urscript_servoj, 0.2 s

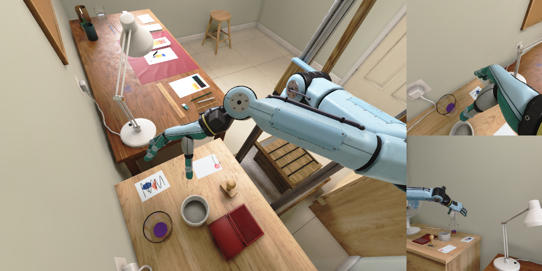R joints -69 71 -102 126 114 54 -7, 823 -7 1064, 55 38 -75, 60 -80 2, 96, tips 15 -12 123, 21 106 124, 4 106 125, -13 107 122, -28 104 102. Torso joints 599. Camera 875 204 1500, -33 -47 -82, -87 50 7
servoj([-1.2111, 1.2433, -1.7799, 2.2050, 1.9919, 0.9466, -0.1305])
rq_move(0)
set_thumb([0.015, -0.012, 0.123])
set_index([0.021, 0.106, 0.124])
set_middle([0.004, 0.106, 0.125])
set_ring([-0.013, 0.107, 0.122])
set_little([-0.028, 0.104, 0.102])
set_torso([0.599])

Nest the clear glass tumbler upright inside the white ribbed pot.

servoj([-1.1850, 1.3002, -1.6962, 2.0942, 2.0251, 0.9431, -0.1098])
set_torso([0.600])
